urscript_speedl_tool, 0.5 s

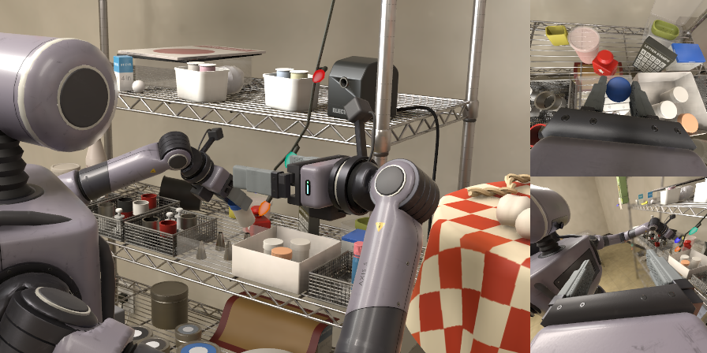R 12 238 935, -70 8 71, 71 3 70, 94. L -53 455 1533, 57 63 52, 67 0 -74, 42. Camera 581, 0 25 97, 100 -2 0

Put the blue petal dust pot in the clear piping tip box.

speedl(in_tool([0.000, 0.000, 0.000, 0.00, 0.00, 0.00]), a=5) # right
rq_move(0) # right
speedl(in_tool([-0.007, -0.024, 0.007, 0.02, -0.08, 0.00]), a=5) # left
rq_move(169) # left
